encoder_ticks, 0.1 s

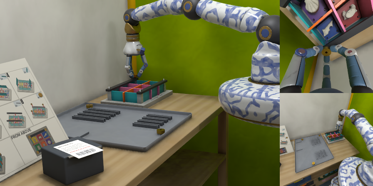R joints 18 71 8 34 -7 76 -36, 683 -180 883, -1 1 -100, 92 38 0, 21, tips 0 -19 146, 16 10 146, -15 10 146. Torso joints 538. Base. Camera -255 1605 1286, 44 -86 -24, -89 -45 -4
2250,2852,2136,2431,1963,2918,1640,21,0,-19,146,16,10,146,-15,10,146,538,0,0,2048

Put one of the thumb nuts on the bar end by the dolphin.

2235,2848,2090,2439,2006,2913,1943,7,0,-11,142,6,5,141,-5,5,141,538,0,0,2048
